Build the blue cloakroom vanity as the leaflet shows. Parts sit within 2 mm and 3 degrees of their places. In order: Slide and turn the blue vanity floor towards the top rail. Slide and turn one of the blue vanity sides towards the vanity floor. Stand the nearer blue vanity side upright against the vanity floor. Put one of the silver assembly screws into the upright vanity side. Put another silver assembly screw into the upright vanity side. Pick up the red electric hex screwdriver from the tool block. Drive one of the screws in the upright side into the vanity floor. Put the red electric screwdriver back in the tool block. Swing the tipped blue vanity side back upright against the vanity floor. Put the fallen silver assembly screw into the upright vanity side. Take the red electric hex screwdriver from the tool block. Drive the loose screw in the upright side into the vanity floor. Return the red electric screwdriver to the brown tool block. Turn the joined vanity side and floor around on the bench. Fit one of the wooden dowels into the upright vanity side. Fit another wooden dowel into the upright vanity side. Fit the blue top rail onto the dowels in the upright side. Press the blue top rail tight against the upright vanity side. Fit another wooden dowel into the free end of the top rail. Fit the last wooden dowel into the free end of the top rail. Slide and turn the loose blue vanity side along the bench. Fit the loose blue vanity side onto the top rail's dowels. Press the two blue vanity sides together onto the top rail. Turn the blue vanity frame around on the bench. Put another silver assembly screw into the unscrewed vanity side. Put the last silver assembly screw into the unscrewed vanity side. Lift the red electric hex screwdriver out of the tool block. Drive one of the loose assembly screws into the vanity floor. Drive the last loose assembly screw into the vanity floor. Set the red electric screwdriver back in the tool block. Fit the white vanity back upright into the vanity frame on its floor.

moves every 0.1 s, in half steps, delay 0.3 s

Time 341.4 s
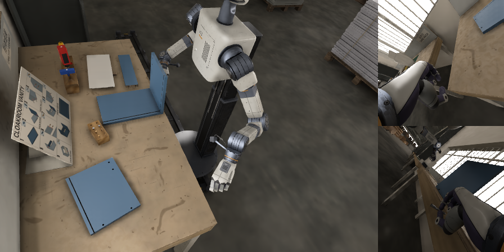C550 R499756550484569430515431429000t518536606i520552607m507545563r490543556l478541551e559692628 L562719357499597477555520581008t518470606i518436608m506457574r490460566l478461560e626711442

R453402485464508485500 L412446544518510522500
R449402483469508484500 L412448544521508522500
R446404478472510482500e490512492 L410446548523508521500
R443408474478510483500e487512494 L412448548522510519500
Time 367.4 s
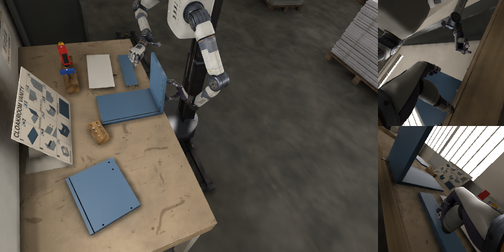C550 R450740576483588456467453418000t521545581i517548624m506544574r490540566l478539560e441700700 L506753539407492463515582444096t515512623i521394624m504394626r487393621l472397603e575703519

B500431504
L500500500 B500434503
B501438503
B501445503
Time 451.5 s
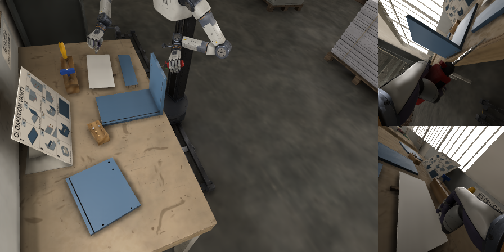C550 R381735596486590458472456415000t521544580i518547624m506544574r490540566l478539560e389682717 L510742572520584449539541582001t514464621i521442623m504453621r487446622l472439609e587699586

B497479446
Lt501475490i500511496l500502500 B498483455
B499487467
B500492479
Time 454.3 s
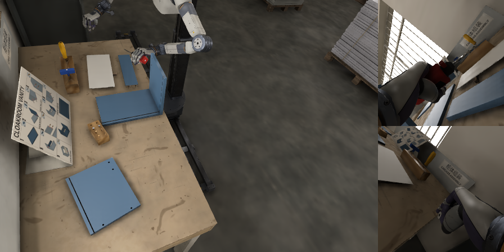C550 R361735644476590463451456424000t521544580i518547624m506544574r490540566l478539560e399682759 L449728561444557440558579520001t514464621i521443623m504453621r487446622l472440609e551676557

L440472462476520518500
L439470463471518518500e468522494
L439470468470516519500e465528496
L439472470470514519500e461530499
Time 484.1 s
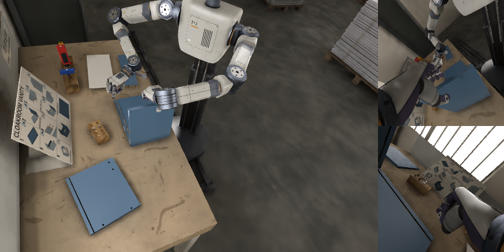C550 R434731486473589464445455429000t521544580i518548624m506544574r490540566l478539560e424674592 L498680427492598518539520410050t515486624i521421625m504421625r487420622l472418609e574643439

L549488462
L523494481
hold
hold
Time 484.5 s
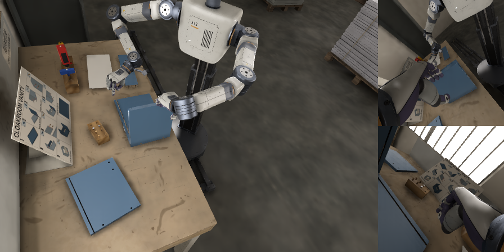C550 R434728486472589464446455429000t521544580i518548624m506544574r490540566l478539560e424673592 L512677416491598519539521410050t515486624i521421625m504421625r487420622l472418609e580641438

hold
hold
Rt500500502i499503501
Rt499498517i498517504
Rt497481538i497538504
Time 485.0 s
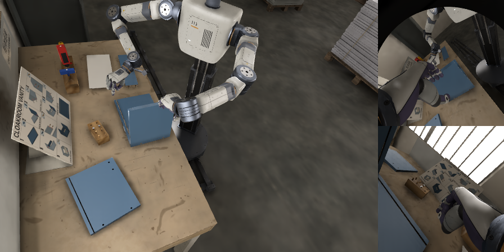C550 R434728486473589464446455429000t521544581i518548624m506544574r490540566l478539560e424673592 L513676415492598519539520410050t515486624i521421625m504421625r487420622l472418609e580641438

Rt495458540i498548499
Rt495448523i500539495l501500500
Rt498464506
Rt499481498
hold
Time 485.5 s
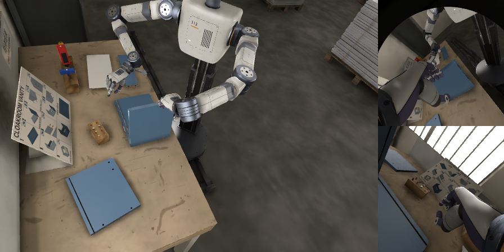C550 R434728486473589464445455429036t517516623i514591628m506544574r490540566l478539560e424673592 L513676415492598519539520410050t515486624i521421625m504421625r487420622l472418609e580641438

hold
hold
Lt509495501i500493500m500498501
Lt536477496i502476497m500483503r500491501l500498499
Lt551455482i504453485m500455497r498475500l497489497
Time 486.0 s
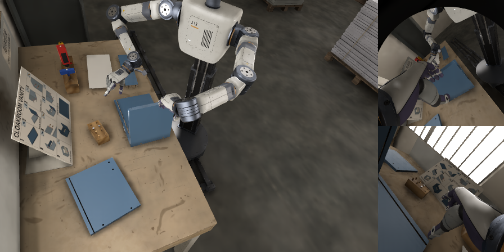C550 R434728486473589464445455429069t515488623i515601625m506544574r490540566l479539560e424673592 L513676415492598519539520410050t515486624i521421625m504421625r487420622l472418609e580641438

Lt542438464i505450476m501439482r496449486l492477491
Lt507434455i504464477m501454481r496449478l489467481
Lt487453466m501473481r497464477l492472481
Lt490479484i501494494m500493493r499491492l497489492
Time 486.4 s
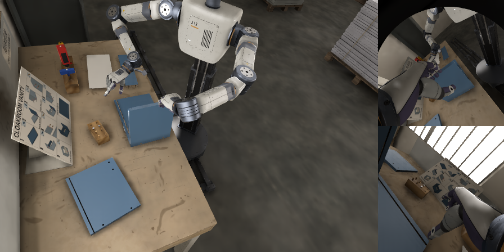C550 R434728486473589464445455429070t515488623i515601625m506544574r490540566l479539560e424673592 L513676415492598519539520410054t562454615i524383617m504387627r486401623l470411608e580641438

Lt495496498i497505506m500502501r500499498l499498497
Lt498511508i491531523m499532518r501519513l500504503
Lt489526513i490564529m500582509r503560517l503531514
Lt478538509i494578518m501594474r506592489l512568501
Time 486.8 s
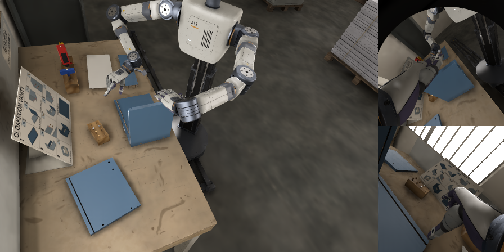C550 R434728486473589464445455429070t515488623i515601625m506544574r490540566l479539560e424673592 L513676415492598519539520410029t561399575i527358599m504351606r483359602l462381590e580641438

Lt467544496i499559502m502564454r506576454l516571471
Lt475532492i501529496m501523464r505537453l508543459
Lt487517494m501504487l506511471
Lt495504498i501504499r500501493l503501491
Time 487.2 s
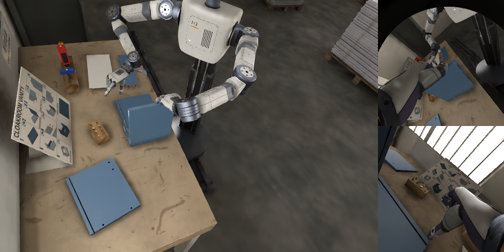C550 R434728486473589464445455429070t515488623i515601625m506544574r490540566l479539560e424673592 L513676415492598519539520410000t542430588i516433629m505446603r487442607l472436600e580641438

R499500498t500503501i500498500 Lt497503499i500503499m500500495r500500495l501500495
R500502481503496501500t500512501i500489500 L501504497499494498500r500499496
R498506456506490498500t500511501 L502508492496486498500
R497512424513482494500t500511500i500494498 L505514485493476497500
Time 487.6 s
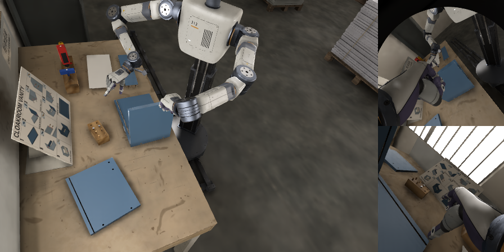C550 R434728486473589464445455429069t515488623i515601625m506544574r490540566l479539560e424673592 L513676415492598519539520410000t523453581i517451625m506456579r490461569l477462563e580641438

R498516400517476494500t500509495i500491487e496522427 L508518479492468498500
R499516382521470492500t500512488i501488482 L508522476491464496500
R498516381521470492500t501512483i501490485 L508522476491462496500
R498516381520470490500t501510487i501491494 L506520480492462495500
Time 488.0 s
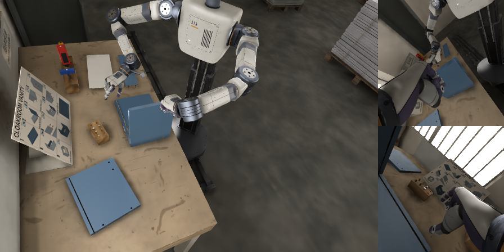C550 R434730476477592468451461422050t515502624i515589625m506544574r490540566l479539560e424678583 L513678413492599514549517415000t521456580i517452624m506456575r490460566l477461560e587642436

R499518382518470491500t501512493i501490499 L504518481494462499500e547502496
R499518382519470493500t501510498 L504518483497462499500
R499518382519470493500t501510500i501495500 L504518483501462502500
R500514398517474494500t499498499i500499499 L505520485503462505500
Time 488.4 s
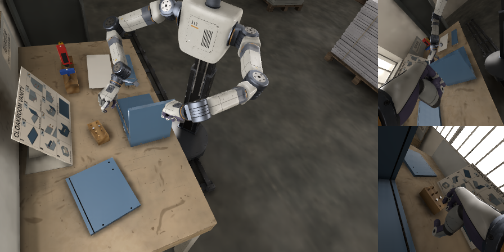C550 R434734452489597478467475409027t516517608i516573608m506544574r490540566l479539560e424680561 L515682408492599506570510430000t521456580i517452624m506456575r490460566l477461560e597644435

R498510423513480494500t499495500i500498500 L503518486506462506500
R499506458t500500499i500498500 L502516489507462507500
R499504484502496499500t501503500 L500514493507462507500
R498502501t501504500 L498514494510462508500e539510506
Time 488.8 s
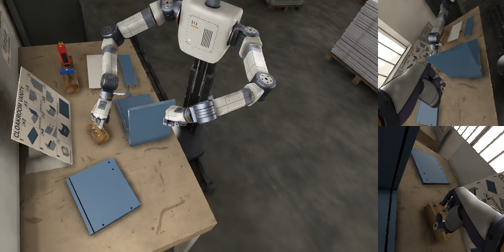C550 R434737430497599489484489402016t517524606i517567607m506544574r490540566l479539560e428676539 L515686405489599505586512451000t521456580i517452624m506456575r490460566l477461560e606646436

Rt500503500 L498514494510464508500e538508507
Rt500502499i500497499m500500499r500501499l500501499 L498516494511464510500e535510506
Rt500501500i500499500m499500500r500501500 L500514496513464509500e536508508
Rt500501500i500498500m500500499 L499514498515464509500
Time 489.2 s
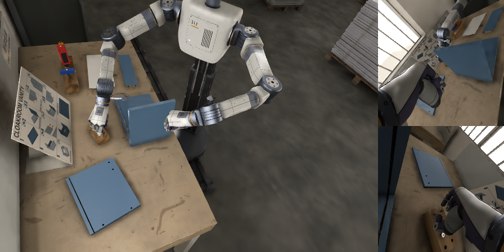C550 R433737427499600491487490401014t517526606i517565608m506543574r490540566l479539560e429676536 L515689403483598507595519476000t521456580i517452624m506456575r490460566l477461560e613648437

Ri500501500m500500501r500500501l500500501 L497514502515466509500
Rt500501500i500501500 L495514503515466509500
L493512504515466509500
L493512504518466510500
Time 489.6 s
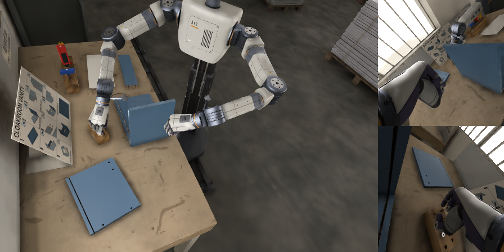C550 R434738427499600491487490401011t517528606i518564608m506543574r490541566l478540559e429676536 L514692403474596511597525503000t521456580i517452624m506456575r490460566l477461560e620650438

L494512506518466510500
L494512506519468512500e517490504
L492512510519468512500e517484504
L492512510519468512500
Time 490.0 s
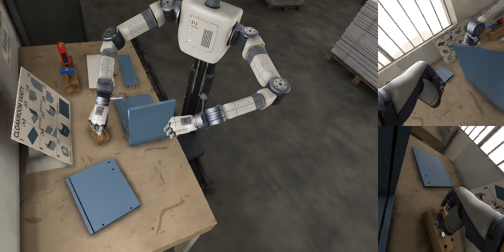C550 R433738427499600491487490401010t517529606i518565608m506543575r490541566l478539560e429676536 L513694404465592515591530528000t521456580i517452624m506456575r490460566l477461560e624651439

L491512513519468512500
L491508513519472514500
L494508513517474513500
L494508513517478513500e497466499
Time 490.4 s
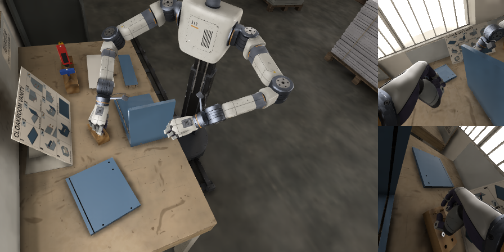C550 R433738427499600491487490401010t517529606i518565608m506543575r490541566l478539560e429676536 L511697406454587518580531552000t521456580i517452624m506456575r490460566l477461560e627647440

Re498494497 L494506516515482512500e503498501
L490508518515484512500e514546508
L492506514515482512500e520570513
L496508512517480515500
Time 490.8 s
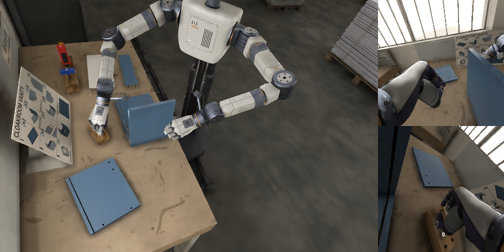C550 R433738427499600491487490401010t517529606i518565608m506543575r490541566l478539560e429676536 L509698408444580520567530568000t521456580i517452624m506456575r490460566l477461560e627642440

L496506517519480519500
L497506521523482521500
L496506524524486523500
L500506522523490525500
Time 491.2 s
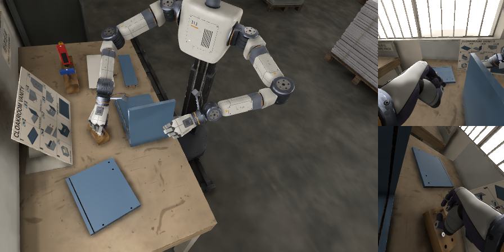C550 R434738427499600491487490401010t517529606i518565608m506543575r490541566l478539560e429676536 L507699412434572521555528578000t521456580i517452624m506456575r490460566l477461560e631658443

L502506525524496527500
L503504524525500529500
L505502523524504530500
L507502522524510527500
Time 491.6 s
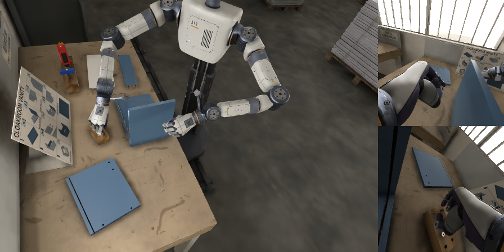C550 R433738427499600491487490401010t517529606i518565608m506543575r490541566l478539560e429676536 L506700417422557525544522587000t521456580i517452624m506456575r490460566l477461560e634671449

L508502521525514524500
L512498516524518523500
L516500514525520520500
L520498509524524516500
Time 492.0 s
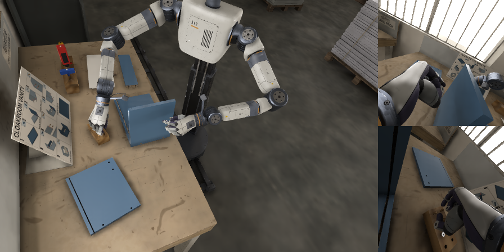C550 R433738427499600491487490401010t517529606i518565608m506543575r490541566l478539560e429676536 L507699422414536537544515588000t521456580i517452624m506456575r490460566l477461560e636670449

L521498510523528514500
L521498510523530514500
L519498512523530514500
L516498514522528512500
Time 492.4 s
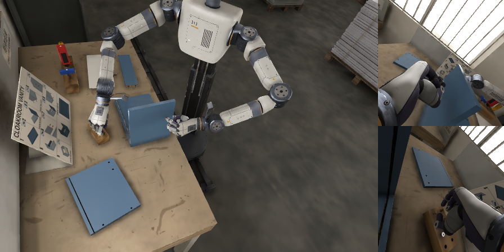C550 R433738427499600491487490401010t517529606i518565608m506543575r490541566l478539560e429676536 L511698425417517553555507583000t521456580i517452624m506456575r490460566l477461560e632658444

L512498516519526512500
L503498524515520509500
L494498532509512506500
L490500533
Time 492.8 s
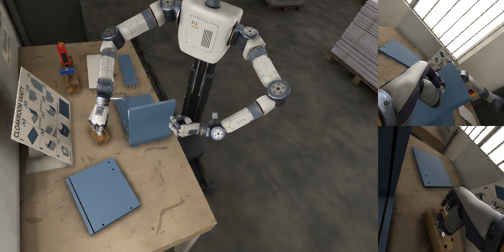C550 R433738427499600491487490401010t517529606i518565608m506543575r490541566l478539560e429676536 L515697428429501570570500571000t521456580i517452624m506456575r490460566l477461560e627656441

L488500526
L492500514
hold
hold
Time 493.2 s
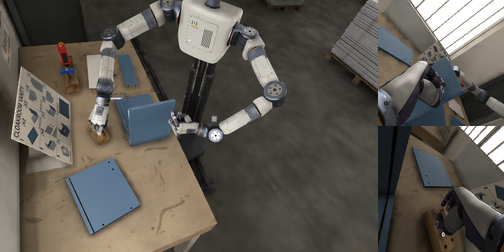C550 R433738427499600491487490401010t517529606i518565608m506543575r490541566l478539560e429676536 L514697434434494575575499566000t521456580i517452624m506456575r490460566l477461560e626657441

L500500500
hold
R500504500
R500518500
R500528500
R500532500
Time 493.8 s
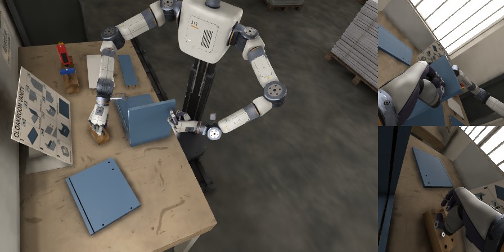C550 R433738427499600491487490401010t517529606i518565608m506543575r490540566l478539560e429676536 L514697435434494575575499566000t521456580i517452624m506456575r490460566l477461560e626657441

R500528500
R500526500
R498518501
R500510500
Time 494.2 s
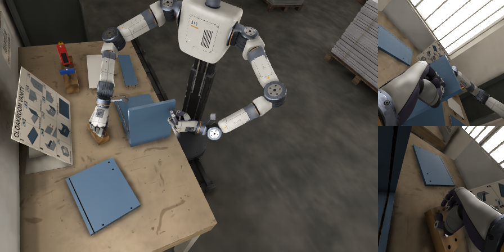C550 R434743427499600491487491401010t517529606i518565608m506543575r490541566l478539560e431678536 L514697435434494575575499566000t521456580i517452624m506456575r490460566l477461560e626657441

R500504500
hold
hold
Rt500504500i500495500
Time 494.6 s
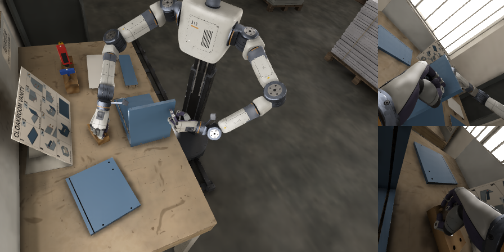C550 R433746427499600490487490401010t517529606i518565608m506543575r490541566l478539560e431679535 L514697435434494575575499566000t521456580i517452624m506456575r490460566l477461560e626657441

hold
Ri501495500
Rt501502501i501495500
Rt501502501i501495500
Rt500502501i500495500
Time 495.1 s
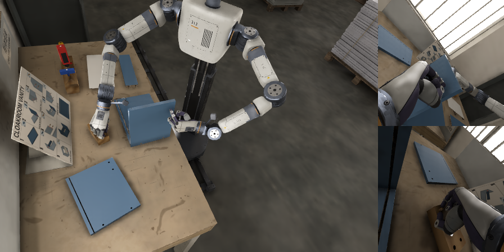C550 R433746427499600491487491401005t517532606i518561608m506543575r490541566l478539560e431679535 L514697435434494575575499566000t521456580i517452624m506456575r490460566l477461560e626657441

Rt500503500i500495500
Rt500503500i500497500
Rt501502499i501497498m500500499r500500499l501500499
Rt502513492i503486490m500500497r500500497l501500498
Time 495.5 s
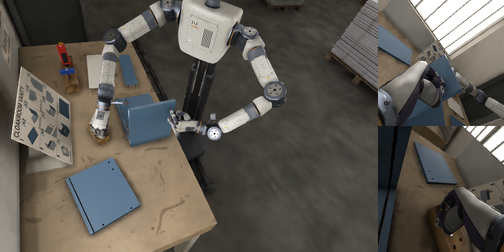C550 R433746427499600491487490401000t517535606i519555608m506543575r490541566l478539560e431679535 L514697435434494575575499566000t521456580i517452624m506456575r490460566l477461560e626657441

Rt504523483i506478481l501500497
Rt504527480i506475477m500500497r500500497
Rt504526480m500500497r500500497l500500497
Rt504527479i507473476m500500497r500500497
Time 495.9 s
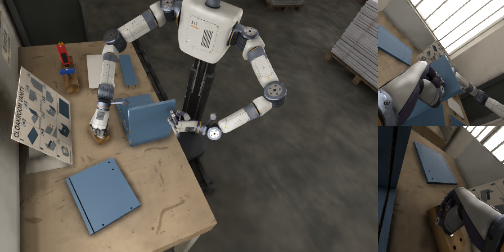C550 R433746427499600491487490401000t518536605i519554608m506543572r490540564l479539558e431679535 L514697435434494575575499566000t521456580i517452624m506456575r490460566l477461560e626657441

Rm500500497r500500497l500500498
Rm500500497r500500497l501501498
hold
Rm500500497r500501497l500501498
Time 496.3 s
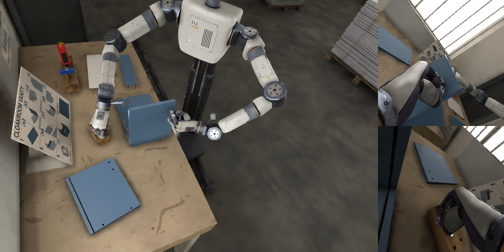C550 R433746427499600491487490401000t518537606i519555608m506543568r490540561l479540555e431679535 L514697435434494575575499566000t521456580i517452624m506456575r490460566l477461560e626657441

R500494500
R500486500
R499472498i507472475m500501498r499501499l500501499
R500460500
R506450501499502498500
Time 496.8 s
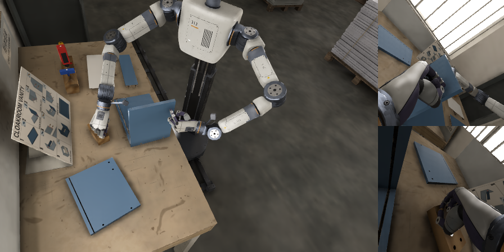C550 R433745427499600491487491401000t518538606i519555608m506544565r491541557l479541552e431679536 L514697435434494575575499566000t521456580i517452624m506456575r490460566l477461560e626657441

R512446504495504496500m500501499r500501499l500500499
R534450512490510492500
R555454524483516485500
R573460532480520480500
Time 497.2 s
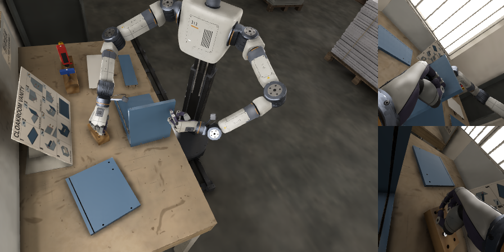C550 R434737427499599490486490401000t518538606i519555608m506545563r490542557l478542552e429676537 L514697435434494575575499566000t521456580i517452624m506456575r490460566l477461560e626657441

R575460533476520477500e496526550
R575464533479520475500
R573466532482518471500
R567470531485516469500
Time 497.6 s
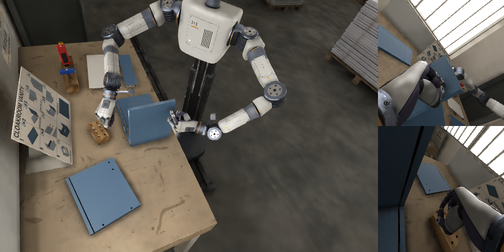C550 R446728431508597478474480405000t518538606i519555608m506545562r490543556l478542551e427680547 L514697435434494575575499566000t521456580i517452624m506456575r490460566l477461560e626657441

R559474529486514466500
R553478528489514464500
R548482527492514465500
R547486525492514465500
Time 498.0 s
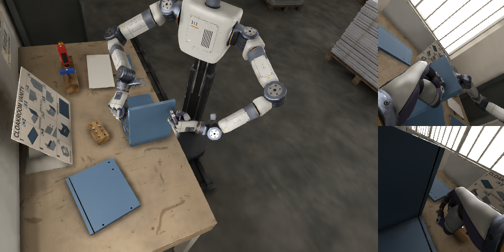C550 R461721437522590464458475413000t518538606i519555608m506545562r490543556l478542551e429686555 L514697435434494575575499566000t521456580i517452624m506456575r490460566l477461560e626657441

R544488522489512464500
R542488521487514465500
R539486520486514466500e528536532
R541486519483516470500e535542532
